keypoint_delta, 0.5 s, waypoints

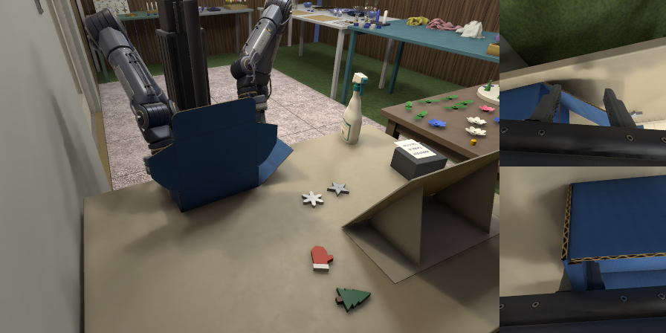R -224 539 676, 21 89 -42, 88 2 47, 8. L 7 487 939, 16 85 -50, 99 -11 13, 58. Base. Camera 1186, -1 55 83, 100 2 0

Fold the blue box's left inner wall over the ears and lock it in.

R498508502505497497490497488 L536551504528487509533473458 B500500500
